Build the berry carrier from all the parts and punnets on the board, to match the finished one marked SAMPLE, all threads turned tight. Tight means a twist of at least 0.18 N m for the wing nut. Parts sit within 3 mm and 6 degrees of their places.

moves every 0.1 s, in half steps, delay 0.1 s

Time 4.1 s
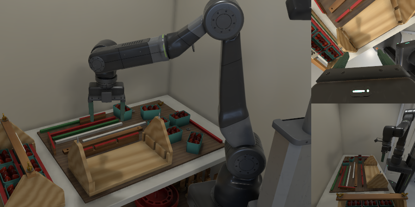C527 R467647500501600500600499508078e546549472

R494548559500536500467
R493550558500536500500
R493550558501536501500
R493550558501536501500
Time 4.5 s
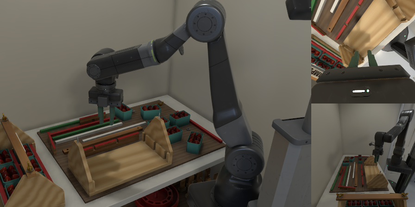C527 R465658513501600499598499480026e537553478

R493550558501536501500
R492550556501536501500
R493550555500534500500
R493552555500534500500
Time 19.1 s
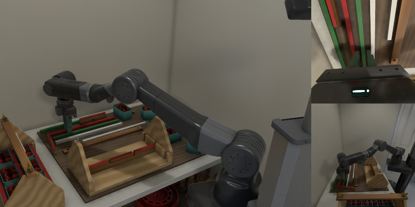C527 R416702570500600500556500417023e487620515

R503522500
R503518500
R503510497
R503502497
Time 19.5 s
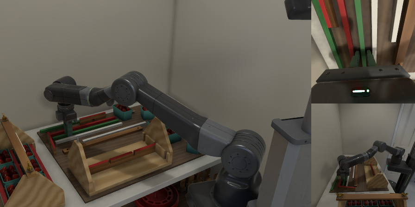C527 R416708570500600501556501417023e486622515

hold
R503496500500500500484
hold
R501498499
hold
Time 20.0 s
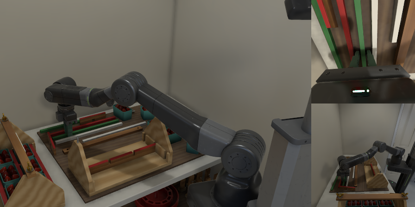C527 R416708570500600501556500417023e486623515

hold
hold
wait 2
R503476497
R506454495497500500500
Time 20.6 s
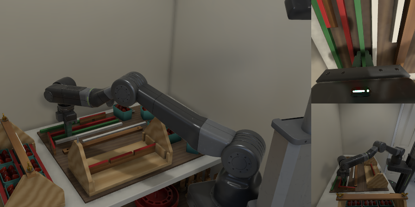C527 R416708570500600500556500417012e486623515

R518442478496500498500
R529444460494500497500
R540442442493500495500
R549444432492498494500
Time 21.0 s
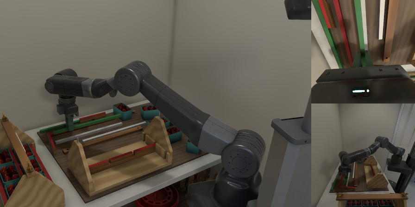C527 R420696564501600497556497417012e489612513

R553448425490498492500
R553454422490500492500
R555460421492500494500
R556462419492500494500
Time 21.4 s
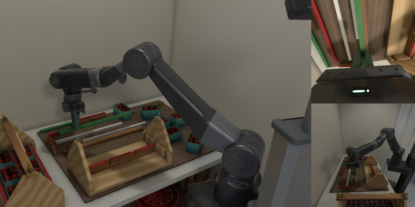C527 R431686547506599491556489418012e497593505

R556464419490500492500
R558470418490500492500
R556480419492500494500
R552490426492498494500
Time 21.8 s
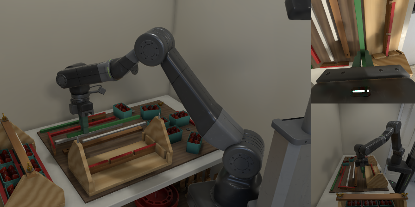C527 R443679530510598484555482419012e506578496

R538506447495500494500
R523518469496500496500
R511514488
R503504497
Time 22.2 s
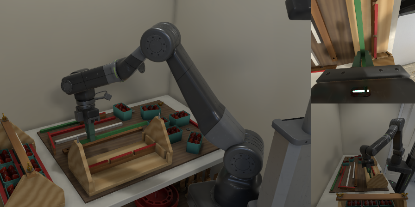C527 R450681520514597481555476420012e509573491

hold
hold
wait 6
R503524500
R503548500501502501500
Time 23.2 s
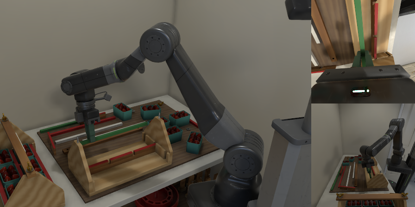C527 R450682520513597481555477420012e509573491

R503554500
R501544501
R498526504
R495508507501500501500
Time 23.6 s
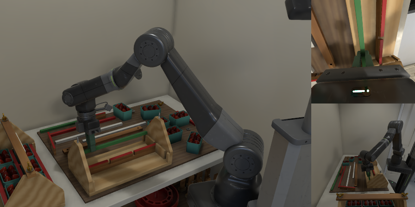C527 R450693520513597481555477419012e505578493

R497504506511500509500
R501506501520500517500
R503508500525500518500
R503512497525500515500
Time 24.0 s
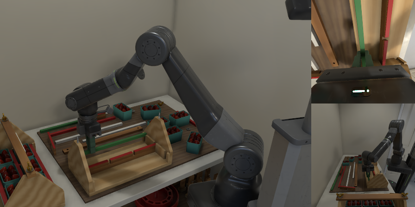C527 R449695521505599491556490418012e506576491

R503522497517500509500
R501530499
R501534499
R501528499
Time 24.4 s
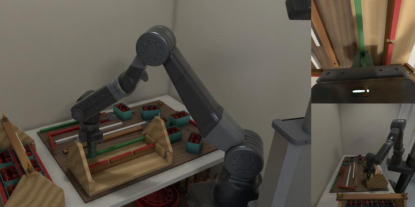C527 R449701521499600501556501417012e506575488

R504516499
hold
R501498499
hold
R501498499499500501510
R501498499499500501509
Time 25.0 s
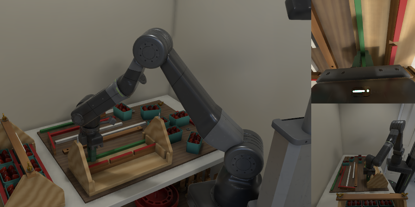C527 R450704521500600501556501417012e504577488

hold
hold
hold
hold
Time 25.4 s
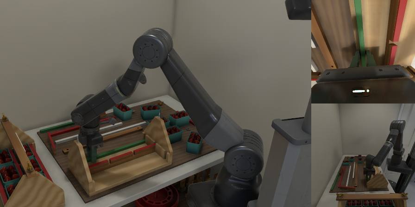C527 R449704521499600500556500417021e504577488

hold
hold
R501480501
R498462507500500503500
R485464525500500506500
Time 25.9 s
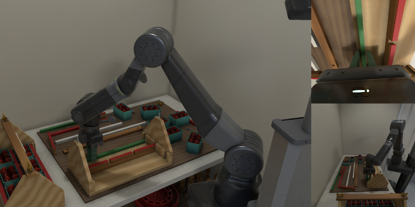C527 R449701521499600500556501417021e505576488

R471478545498500510503
R457486566498500515500
R451488580496500520500
R446490587496500520500
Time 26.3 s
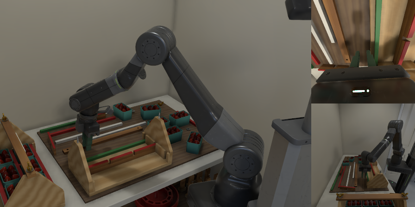C527 R442696533490599498556504417021e506576493

R445490585496500520500
R443492584496500520500
R443494584496500520500
R443498584496500520500
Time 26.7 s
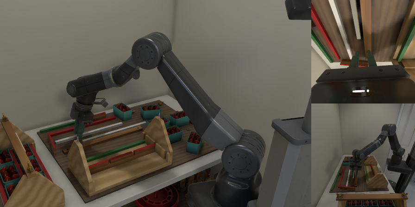C527 R429695552476597495555509417024e503584505

R443498584496500520500
R442500582496500520500
R441502581498502521500
R441508578498502521500
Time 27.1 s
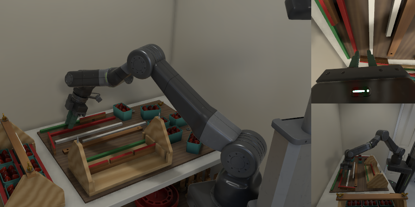C527 R415695571462592492553514417024e499598517

R443512571496500520500
R454516550496500514500
R468518527498500510500
R484510509
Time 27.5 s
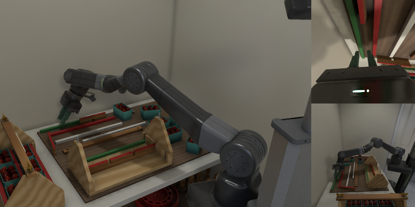C527 R404699584452587489551518416024e495617527

R497502503501500504500
R501496499
hold
hold
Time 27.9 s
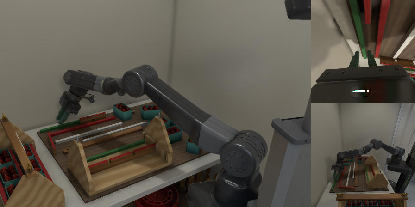C527 R402700585449586489551520416024e495620528

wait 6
R494512497
R487526495
R486530494499500499500
R487520495
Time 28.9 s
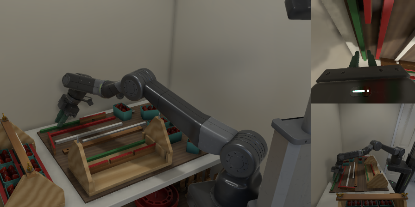C527 R400704584450586489551519416024e494624528

R494510497
hold
hold
R503498500501500501483
hold
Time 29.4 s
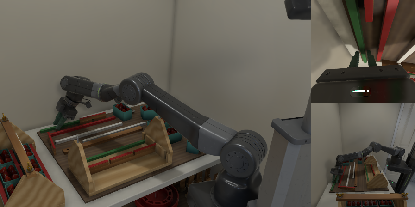C527 R398706584450586489551519416024e492628528

hold
hold
hold
hold
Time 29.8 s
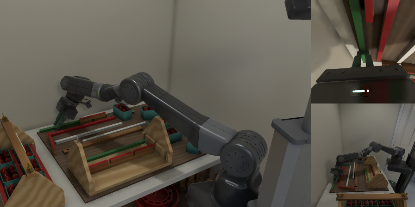C527 R399706584450586489551519416012e492628528

R517474501
R532448503
R548420505496500498500
R557412500493500495500
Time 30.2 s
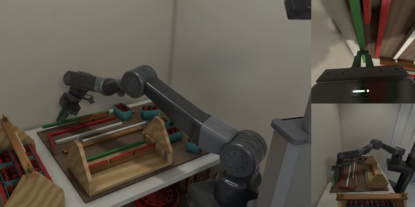C527 R403699585450586489551519416012e495621528

R566414483493500495500
R570422464493498495500
R572430448492498494500
R572438440490498492500
